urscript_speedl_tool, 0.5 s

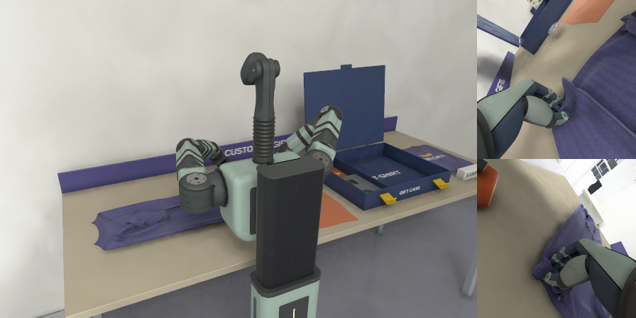R 68 797 1326, -1 100 -1, -91 -1 -41, 13, tips 12 22 105, 18 48 106, 3 48 105, -10 49 102. L -16 796 1522, 1 100 -1, -91 0 -42, 12, tips 13 -25 105, 18 -50 106, 4 -49 105, -11 -49 102. Base. Camera 813, 0 40 92, 100 1 0

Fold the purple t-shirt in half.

speedl(in_tool([0.000, 0.007, 0.000, 0.00, 0.00, 0.00]), a=5) # right
rq_move(255) # right
set_thumb([0.002, -0.008, 0.000]) # right
set_index([0.000, -0.014, -0.003]) # right
set_middle([0.000, -0.015, -0.001]) # right
set_ring([0.000, -0.014, 0.000]) # right
speedl(in_tool([0.001, 0.004, 0.000, 0.00, 0.00, 0.00]), a=5) # left
rq_move(255) # left
set_thumb([0.000, -0.001, 0.000]) # left
set_index([0.000, -0.005, -0.001]) # left
set_middle([0.000, 0.011, -0.001]) # left
set_ring([0.000, 0.021, 0.000]) # left
set_base([0.000, 0.000, 0.000])
